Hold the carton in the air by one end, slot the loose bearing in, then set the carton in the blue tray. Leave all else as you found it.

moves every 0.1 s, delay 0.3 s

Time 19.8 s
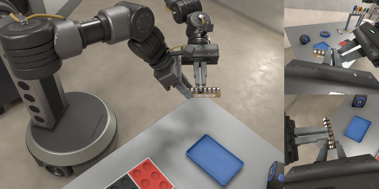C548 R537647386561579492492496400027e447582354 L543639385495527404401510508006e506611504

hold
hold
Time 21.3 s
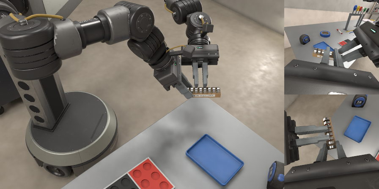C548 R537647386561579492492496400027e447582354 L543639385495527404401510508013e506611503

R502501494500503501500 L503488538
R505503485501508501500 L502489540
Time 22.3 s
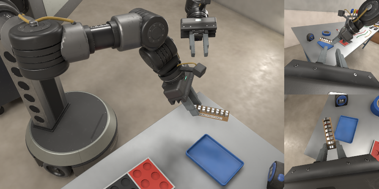C548 R541650370554582480466499406027e450584356 L544630410496527404401510507034e518603534

R507522474501513501500
R504526484501508501500
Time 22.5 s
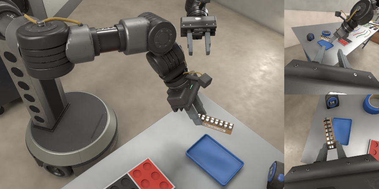C548 R543652363550583475455500411027e453585358 L544630411496527404401510507040e518603535

R502525493
R500519497
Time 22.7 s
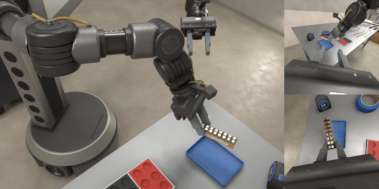C548 R545655356545584470445500417027e456586361 L544630411496527404401510507040e518603535

R500511500
L500499501
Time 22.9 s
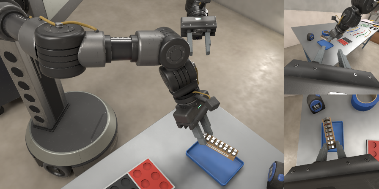C548 R546661352542585468440500420027e458590362 L544630411496527404401510507040e518603535

hold
hold
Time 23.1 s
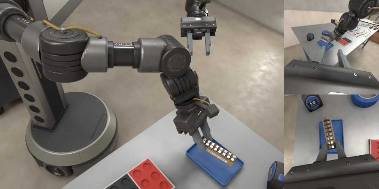C548 R547665351542585468439500421027e459592362 L544630411496527404401510507040e518603535

R499499500
R499502500
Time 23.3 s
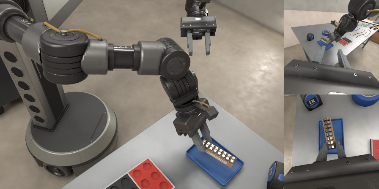C548 R547666351542585468439500421027e459593362 L544630411496527404401510507040e518603535

R499508500
R500514501
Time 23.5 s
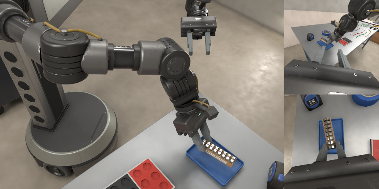C548 R547666351542585468439500421027e459593362 L544630411496527404401510507040e518603535

R500517500
R500515501
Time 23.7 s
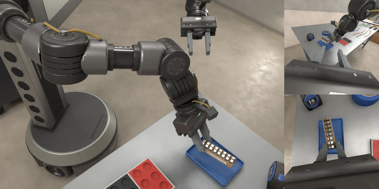C548 R546667351542585468439500421027e459593362 L544630411496527404401510507040e518603535

R499510500
R500504500500500500515
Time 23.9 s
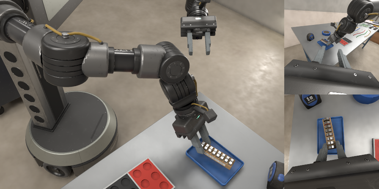C548 R546670351542585468439500421027e459595362 L544630411496527404401510507040e518603535

R500501500
hold
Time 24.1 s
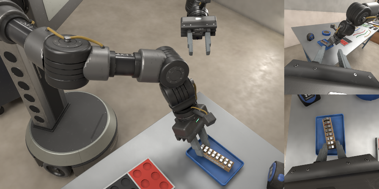C548 R546673351542585468439500421027e459597362 L545630411496527404401510507040e518603535

hold
hold
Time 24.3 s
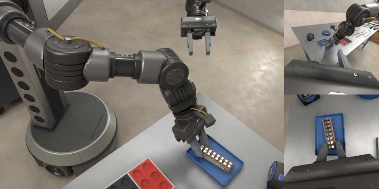C548 R546673351542585468439500421033e459598362 L544630411496527404401510507040e518603535

hold
R500491500e500492501
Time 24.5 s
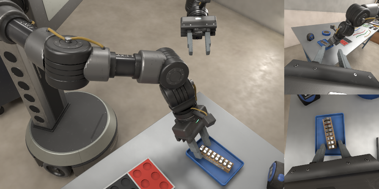C548 R546673351542585468439500421042e460598362 L544630411496527404401510507040e518603535

R500481500500500500505e499485501
R500469501
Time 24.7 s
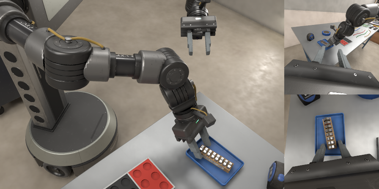C548 R546673351542585468439500421042e460598362 L544630411496527404401510507040e518603535

R499463501499500500507
R500463500
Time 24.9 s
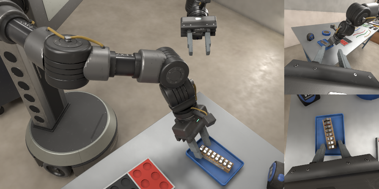C548 R547672351542585468439500421042e460597362 L545630411496527404401510507040e518603535

R500468500
R500477500
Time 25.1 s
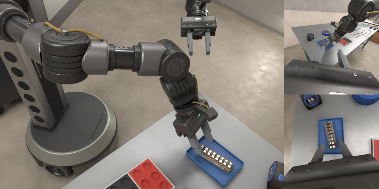C548 R546665352542585468439500421049e459593363 L545630411496527404401510507040e518603535

R500482500
hold
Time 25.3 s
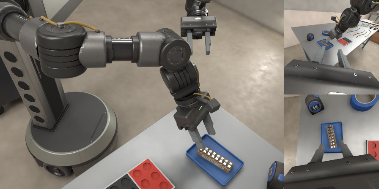C548 R546658351542585467439500421049e459589363 L544630411496527404401510507040e518603535

R500495500
hold
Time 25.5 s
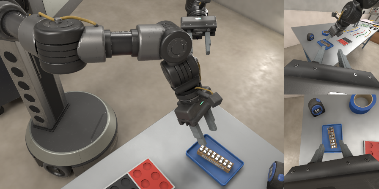C548 R546654352542585467439500421049e458587363 L544630411496527404401510507040e518603535

R500500500
hold
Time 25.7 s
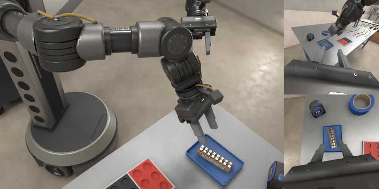C548 R546652352542585467439500421049e458585363 L544630411496527404401510507040e518603535

hold
hold
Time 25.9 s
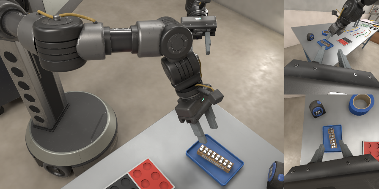C548 R546652351542585467439500421049e458585363 L544630411496527404401510507040e518603535

hold
hold
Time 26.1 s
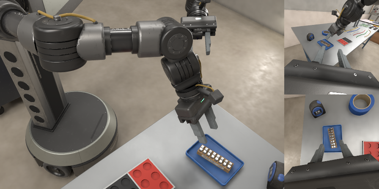C548 R546652351542585467439500421049e458585363 L544630411496527404401510507040e518603535

hold
hold
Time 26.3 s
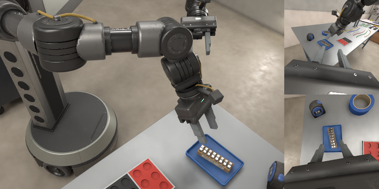C548 R546652351542585467439500421049e458585363 L544630411496527404401510507040e518603535

hold
hold
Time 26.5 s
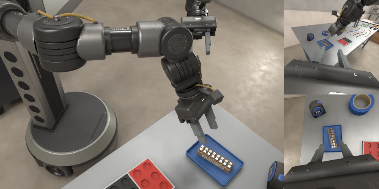C548 R546652351542585467439500421049e458585363 L544630411496527404401510507040e518603535

done
